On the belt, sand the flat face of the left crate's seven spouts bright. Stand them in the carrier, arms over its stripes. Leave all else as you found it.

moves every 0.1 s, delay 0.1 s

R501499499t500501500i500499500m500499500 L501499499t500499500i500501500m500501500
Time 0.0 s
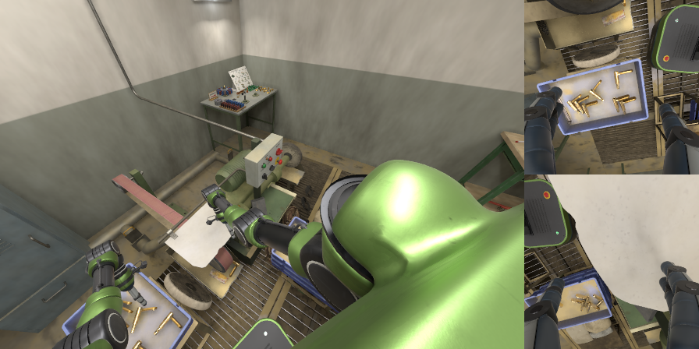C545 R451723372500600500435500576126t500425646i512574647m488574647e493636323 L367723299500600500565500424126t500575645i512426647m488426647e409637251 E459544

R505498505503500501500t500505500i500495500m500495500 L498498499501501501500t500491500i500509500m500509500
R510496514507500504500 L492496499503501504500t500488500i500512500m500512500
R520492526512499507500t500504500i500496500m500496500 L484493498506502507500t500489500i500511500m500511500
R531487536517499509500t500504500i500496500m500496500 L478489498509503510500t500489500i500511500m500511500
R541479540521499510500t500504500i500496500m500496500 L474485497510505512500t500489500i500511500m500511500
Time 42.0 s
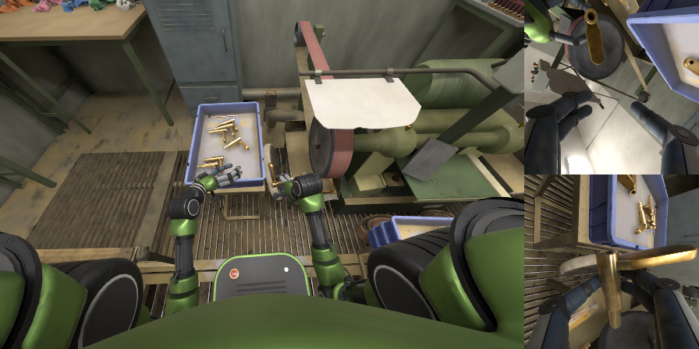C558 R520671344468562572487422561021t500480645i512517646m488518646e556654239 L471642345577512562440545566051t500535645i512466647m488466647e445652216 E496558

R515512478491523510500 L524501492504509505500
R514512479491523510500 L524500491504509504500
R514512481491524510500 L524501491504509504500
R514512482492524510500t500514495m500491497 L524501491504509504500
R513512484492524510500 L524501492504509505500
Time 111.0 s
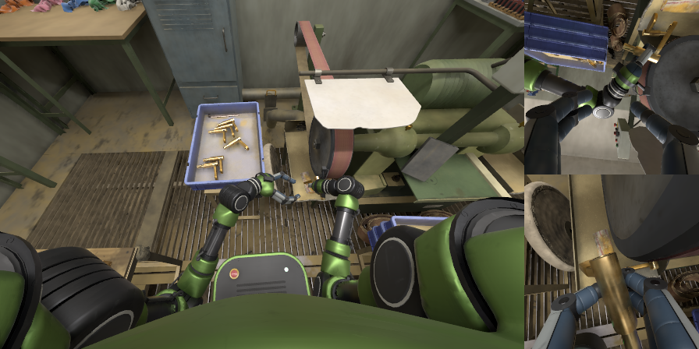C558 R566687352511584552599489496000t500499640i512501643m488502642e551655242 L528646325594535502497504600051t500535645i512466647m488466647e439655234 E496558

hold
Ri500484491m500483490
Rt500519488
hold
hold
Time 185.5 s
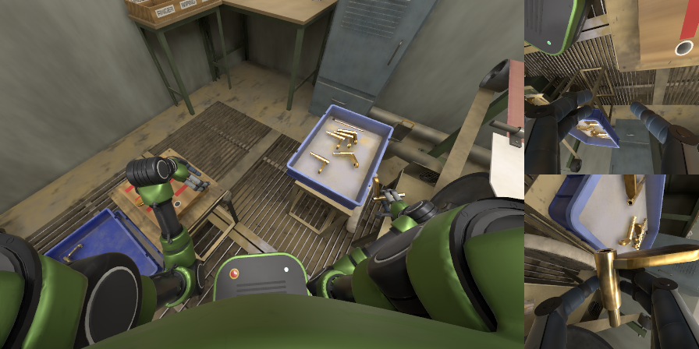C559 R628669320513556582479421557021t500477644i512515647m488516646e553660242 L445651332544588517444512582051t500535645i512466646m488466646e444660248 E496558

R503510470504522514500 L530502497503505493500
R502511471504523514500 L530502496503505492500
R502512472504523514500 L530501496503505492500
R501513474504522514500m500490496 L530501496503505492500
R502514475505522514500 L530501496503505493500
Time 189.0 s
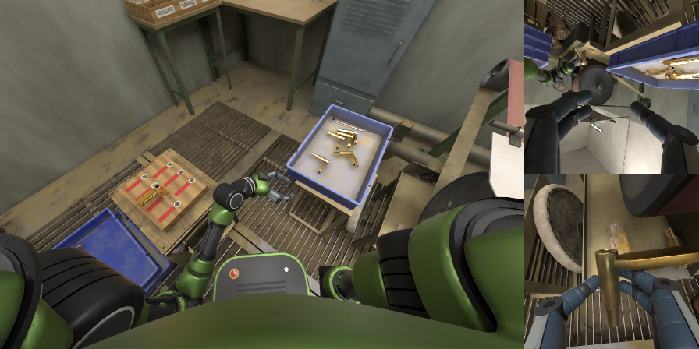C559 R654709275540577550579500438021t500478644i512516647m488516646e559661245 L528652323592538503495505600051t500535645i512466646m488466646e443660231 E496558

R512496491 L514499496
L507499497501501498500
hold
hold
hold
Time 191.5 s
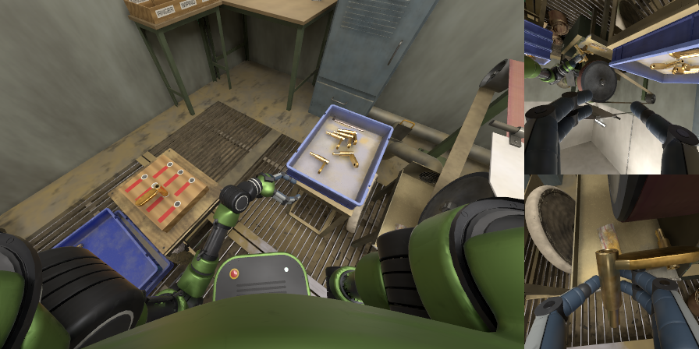C559 R658708272540577550578499438020t500479643i512516647m488516646e564660244 L533652322594534501497504600051t500535645i512466646m488466646e443660231 E496558

hold
hold
hold
hold
hold
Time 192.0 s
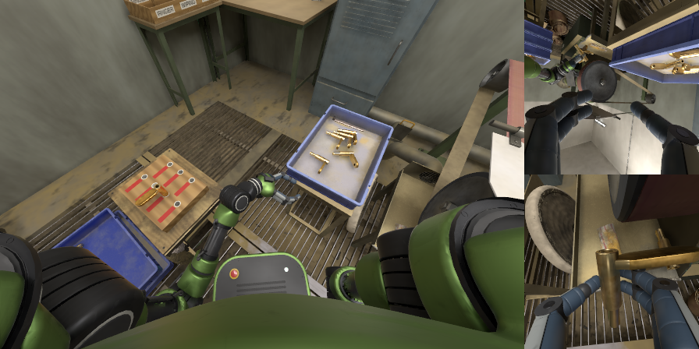C559 R658708272540577550578499438020t500479643i512516647m488516646e564660244 L533652322594534501497504600051t500535645i512466646m488466646e443660231 E496558

hold
hold
hold
R502493504
R505488509501500500500
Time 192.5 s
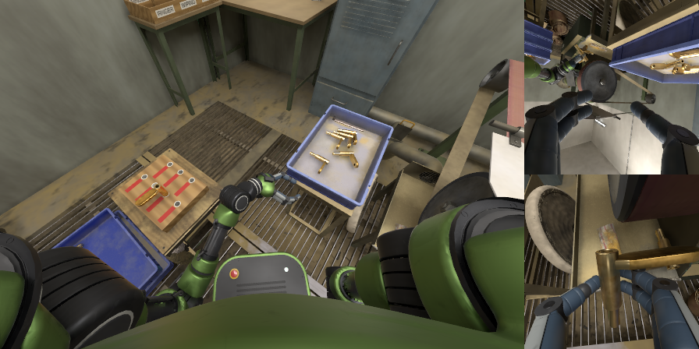C559 R658708272540577550578499438020t500479643i512516647m488516646e564660244 L533652322594534501497504600051t500535645i512466646m488466646e443660231 E496558

R508484512
R509484512
R507486510t500528487i500471485m500476489
R505488508
R504490506
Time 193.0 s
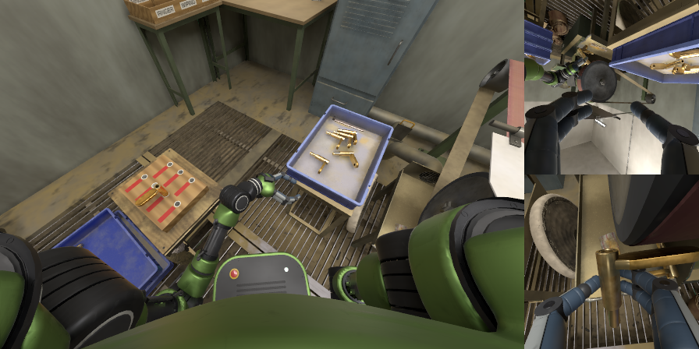C559 R661703276540577550578500438020t500479643i512516647m488516646e567660244 L533652322594534501497504600051t500535645i512466646m488466646e443660231 E496558

R503492504
R502493502
R501493501
hold
hold
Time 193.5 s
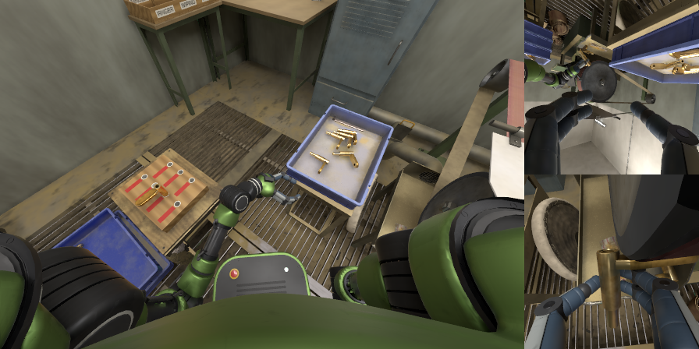C559 R662701278540577550578500438020t500479643i512516647m488516646e568660244 L533652322594534501497504600051t500535645i512466646m488466646e443660231 E496558

hold
hold
hold
hold
hold
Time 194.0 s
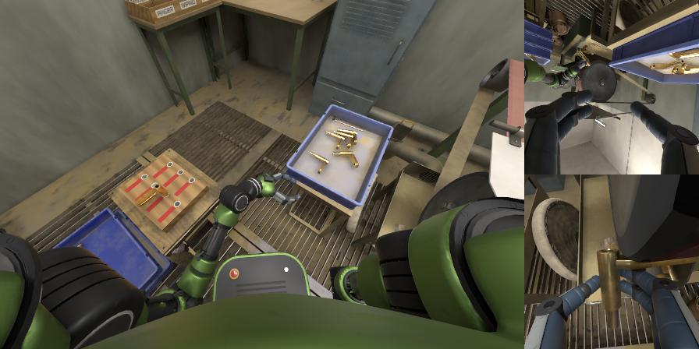C559 R662701278540577550578500438020t500479643i512516647m488516646e568660244 L533652322594534501497504600051t500535645i512466646m488466646e443660231 E496558

hold
hold
hold
hold
hold
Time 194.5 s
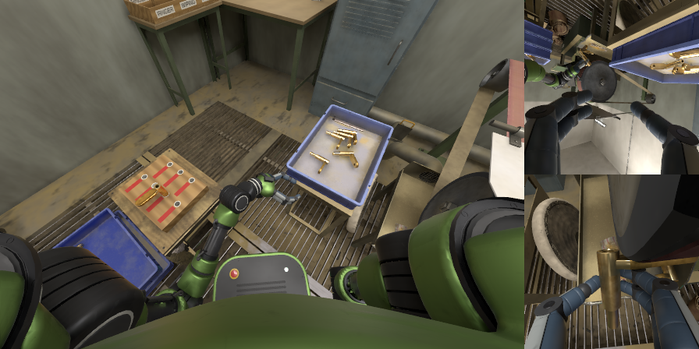C559 R662701278540577550578500438020t500479643i512516647m488516646e568660244 L533652322594534501497504600051t500535645i512466646m488466646e443660231 E496558

hold
hold
Ri500470484
hold
hold
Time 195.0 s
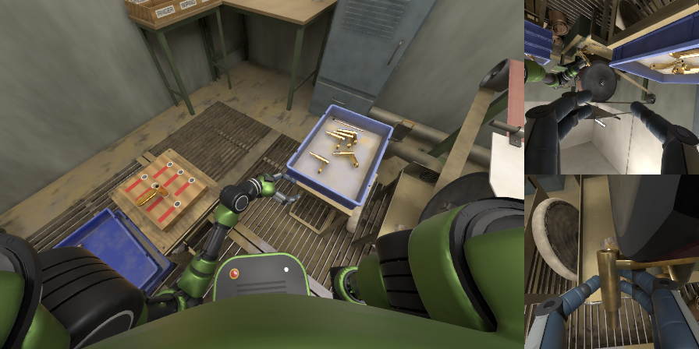C559 R662701278540577550578500438020t500479643i512516647m488516646e568660244 L533652322594534501497504600051t500535645i512466646m488466646e443660231 E496558

hold
hold
hold
hold
hold
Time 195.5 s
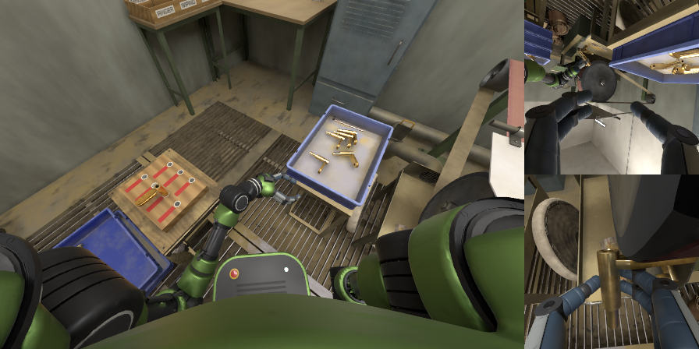C559 R662701278540577550578500438020t500479643i512516647m488516646e568660244 L533652322594534501497504600051t500535645i512466646m488466646e443660231 E496558

hold
hold
hold
hold
hold
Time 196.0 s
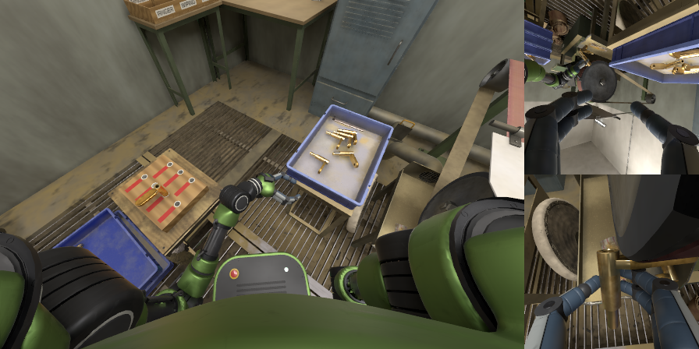C559 R662701278540577550578500438020t500479643i512516647m488516646e568660244 L533652322594534501497504600051t500535645i512466646m488466646e443660231 E496558

hold
hold
hold
hold
hold
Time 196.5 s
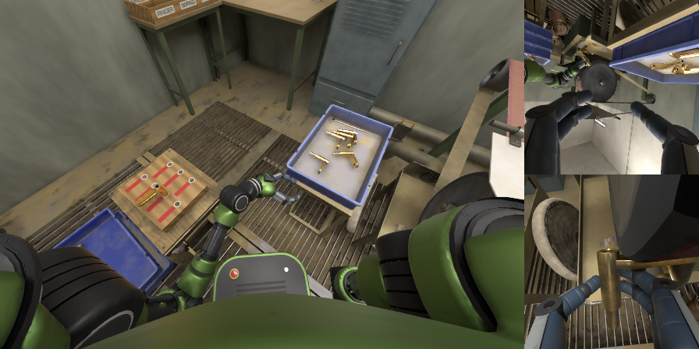C559 R662701278540577550578500438020t500479643i512516647m488516646e568660244 L533652322594534501497504600051t500535645i512466646m488466646e443660231 E496558

hold
Rt500527488i500469483
hold
hold
hold
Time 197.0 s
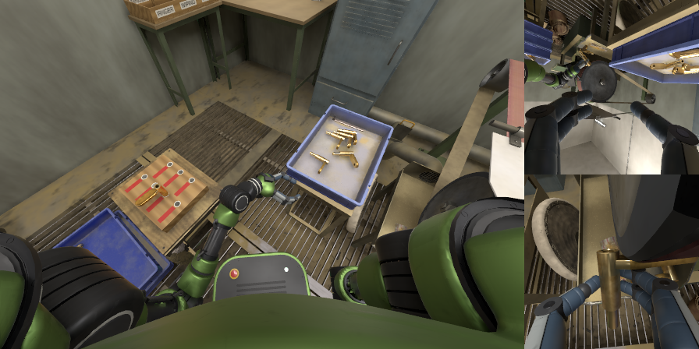C559 R662701278540577550578500438020t500479644i512516647m488516646e568660244 L533652322594534501497504600051t500535645i512466646m488466646e443660231 E496558

hold
hold
hold
hold
hold
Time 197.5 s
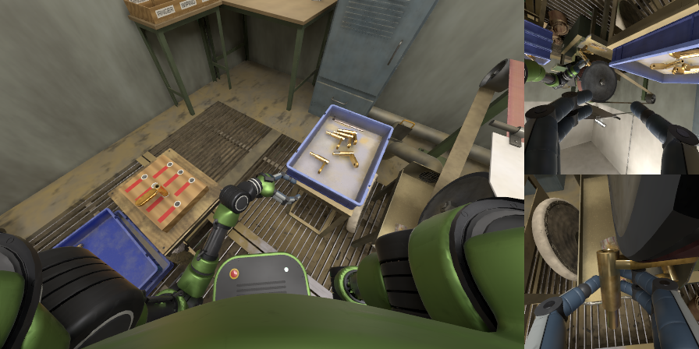C559 R662701278540577550578500438020t500479644i512516647m488516646e568660244 L533652322594534501497504600051t500535645i512466646m488466646e443660231 E496558

hold
hold
hold
hold
hold
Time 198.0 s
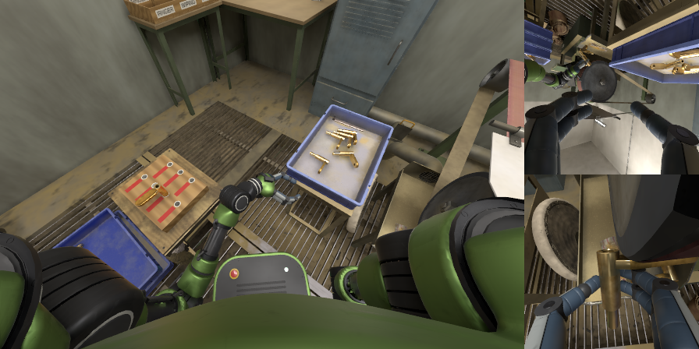C559 R662701278540577550578500438020t500479644i512516647m488516646e568660244 L533652322594534501497504600051t500535645i512466646m488466646e443660231 E496558

hold
hold
hold
hold
hold
